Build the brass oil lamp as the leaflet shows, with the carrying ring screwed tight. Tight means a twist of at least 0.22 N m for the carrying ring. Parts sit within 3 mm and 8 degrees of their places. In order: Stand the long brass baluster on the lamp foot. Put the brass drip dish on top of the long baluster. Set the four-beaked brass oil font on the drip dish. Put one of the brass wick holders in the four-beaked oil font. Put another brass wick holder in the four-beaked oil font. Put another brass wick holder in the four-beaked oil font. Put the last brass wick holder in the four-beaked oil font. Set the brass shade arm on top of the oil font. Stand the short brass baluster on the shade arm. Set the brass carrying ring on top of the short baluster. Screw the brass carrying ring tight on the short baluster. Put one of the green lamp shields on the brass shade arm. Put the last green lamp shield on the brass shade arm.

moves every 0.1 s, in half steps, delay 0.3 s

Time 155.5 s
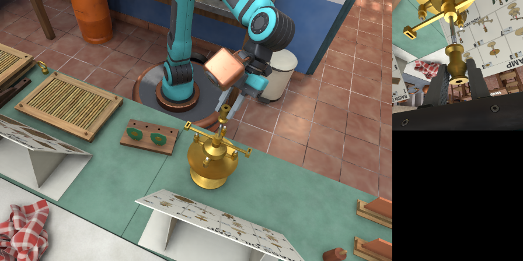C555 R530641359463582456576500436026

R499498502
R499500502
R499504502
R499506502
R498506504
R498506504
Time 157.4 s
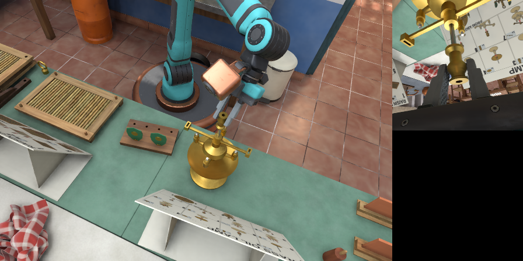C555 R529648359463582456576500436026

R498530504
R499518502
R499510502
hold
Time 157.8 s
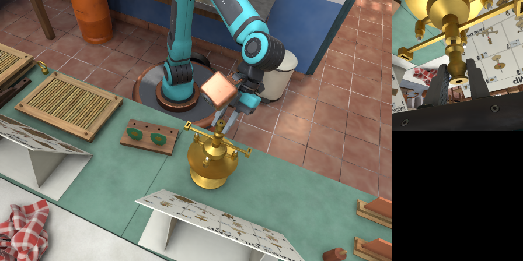C555 R529656359463582456576500436026

hold
hold
R498498504500500500517
hold
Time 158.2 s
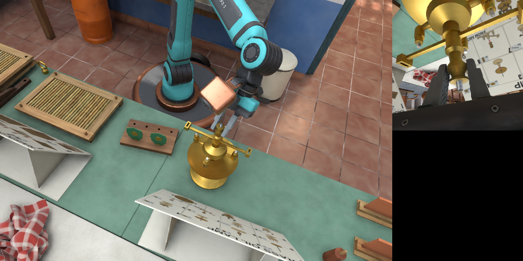C555 R529659359463582456577500436026

hold
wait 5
R503474508500500500493
R507450514
R510424522
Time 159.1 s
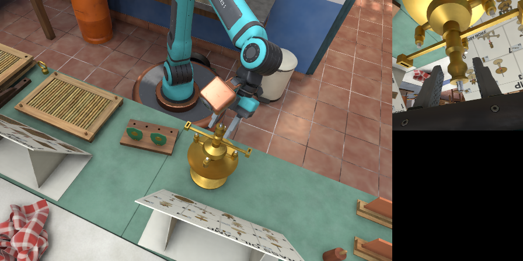C555 R529659359463582456577500436043

R504420530501502498500
R468440547502508496500
R427472566505516494500
R393502579508522492500
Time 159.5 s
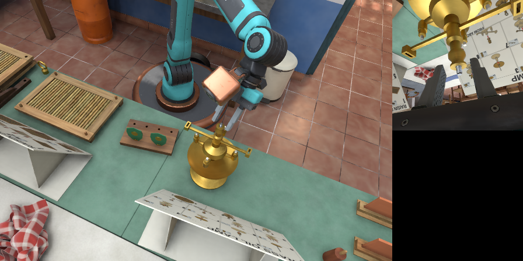C555 R530651361463582456577500436036

R379518584508524492500
R375530584508524492500
R372536586508524492500
R373538584509526491500
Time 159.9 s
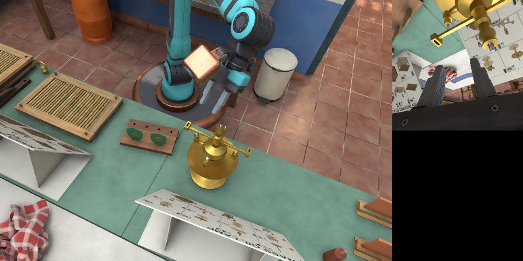C555 R518647371462585462570499429036

R373540584509526491500
R374540582509524491500
R376540583508524492500
R376540583506524492500
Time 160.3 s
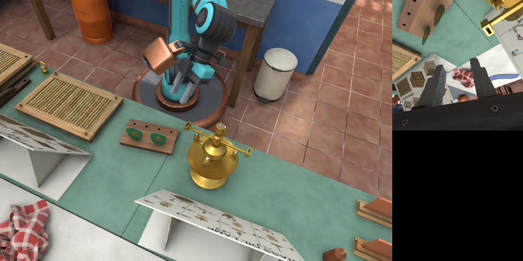C555 R497653385462588471559499419036

R377540581506524492500
R374540582507524490500
R375540580507524490500
R375540580504526491500
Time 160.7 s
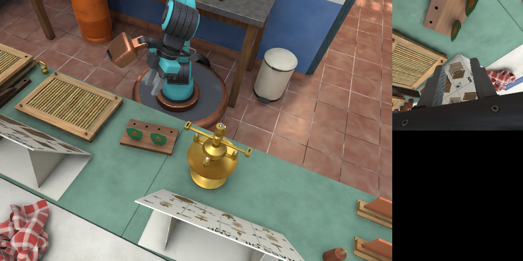C555 R475660399464591480547499412036

R377542581504526491500
R377542581504524491500
R377540581504524491500
R375540580504524491500
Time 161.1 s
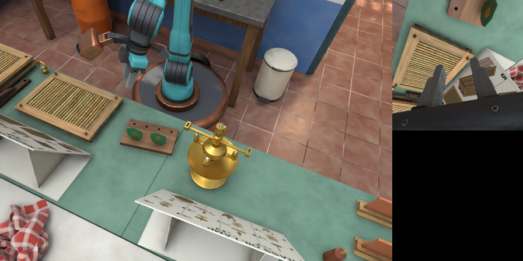C555 R454667412469594488534499406036

R375540580504524491500
R375540580502524490500
R375540580502524490500
R377540579502524490500
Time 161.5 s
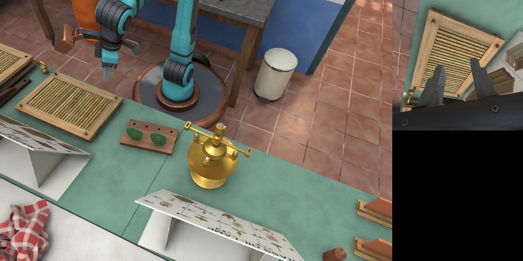C555 R433675426474596494520499402036

R376540578502524490500
R377540579502524490500
R376542578502524490500
R376542578501524492500
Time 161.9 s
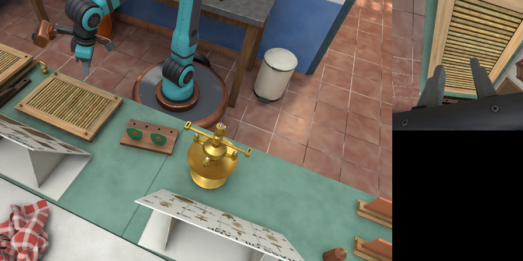C555 R411682439481598498506499400036

R376542578500524491500
R376540578500524491500
R376540578500524489500
R376540578500524489500
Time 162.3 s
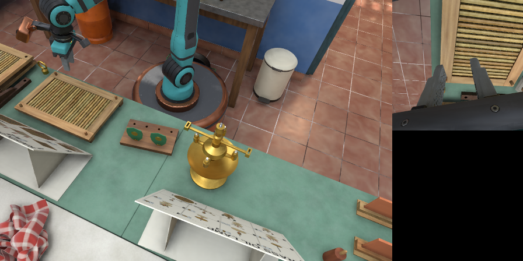C555 R390689452487599501492499400036

R378540577500524491500
R385538571498522490500
R397534564499520493500
R418526551498516495500
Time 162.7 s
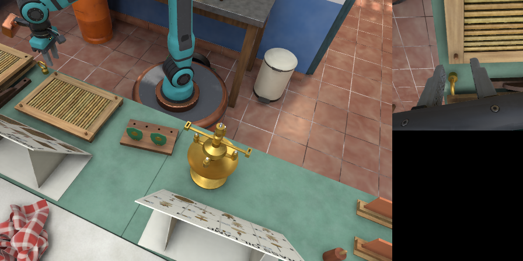C555 R369696465495600501477500403036

R443518536499512497500
R469508521
hold
hold
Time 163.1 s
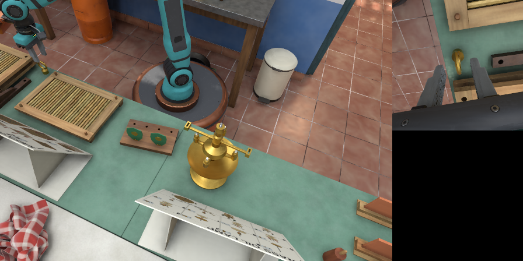C555 R354702475499600500467500406036

hold
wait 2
R503498499
hold
hold
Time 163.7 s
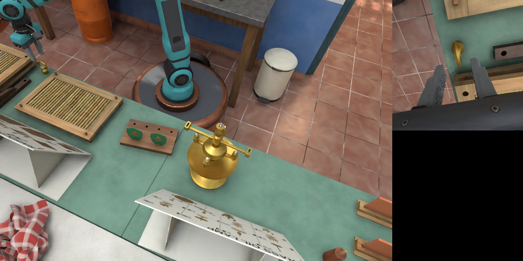C555 R349703477500600500465500406036

hold
R504520500
R505544498
R505564498
R504566500
R504554502500500500500
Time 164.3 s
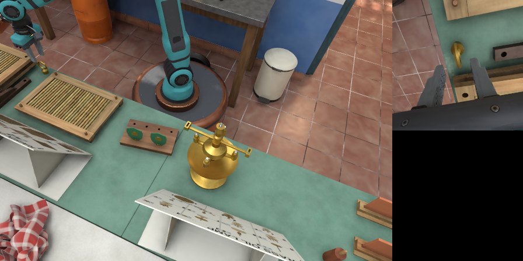C555 R350705477500600500465500406036

R504536502
R502518501
hold
hold
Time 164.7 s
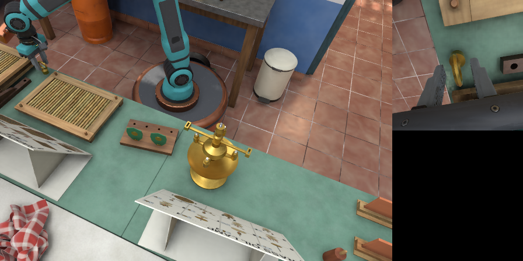C555 R350716476500600500465500406036

hold
R502496501500500500464
hold
hold
hold
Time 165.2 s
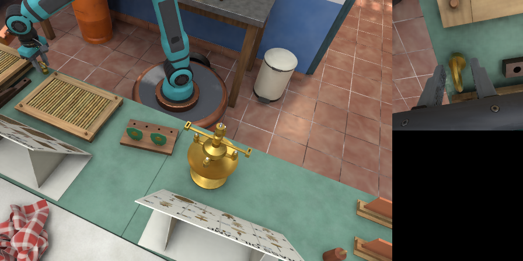C555 R350718476500600500465500406036

hold
hold
hold
hold
R504474502
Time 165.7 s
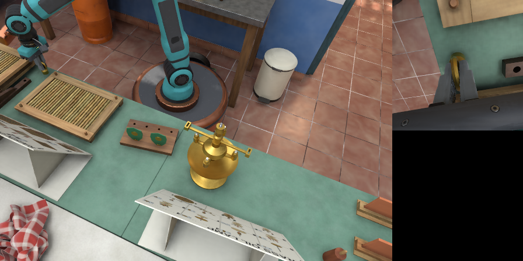C555 R350717476500600500465500406008

R509448500
R518412493500498500500
R531386485500496500500
R539368476500494500500
R545360472500494500500
R551358468500492500500
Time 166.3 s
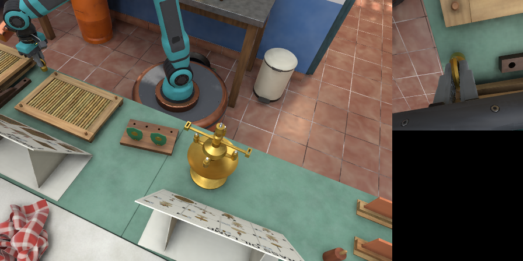C555 R351711476500600500465500406008

R554358467500492500500
R563364462500492500500
R571370457498492499500
R583382447498492499500
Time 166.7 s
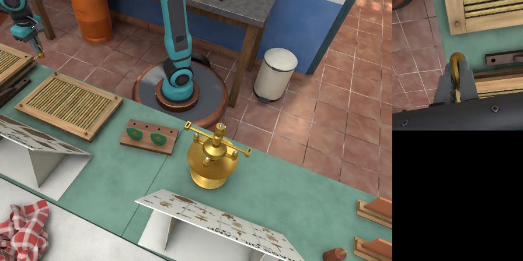C555 R358688471500600500468500405008

R594394441499492497500
R604412433501492498500
R613426428501490498500
R621440425498490499500
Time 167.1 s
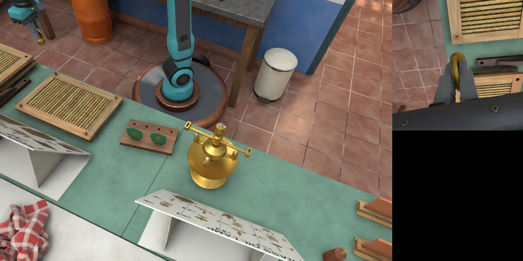C555 R369666464499600500473500404008

R624452422498492499500
R627464421498492499500
R629474417498492499500
R629480417499492497500
